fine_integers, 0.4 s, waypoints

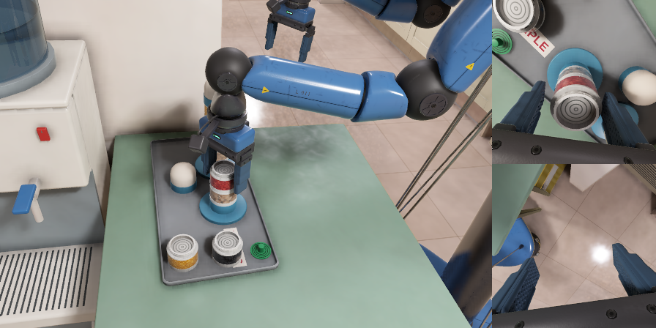R 534 -105 158, 7 5 -100, 97 -24 6, 94. L 512 363 92, 0 0 -100, 94 -34 0, 71. Base. Camera 286 931 625, 24 -74 -63, -93 -35 6
53428,-10483,15822,24659,19252,1364,9400,51152,36308,9232,25688,18039,44,7085,0,0,0

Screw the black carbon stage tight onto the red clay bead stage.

53464,-10484,15777,24663,19255,1359,9400,51188,36307,11923,21468,22913,25,7085,4,-7,-2
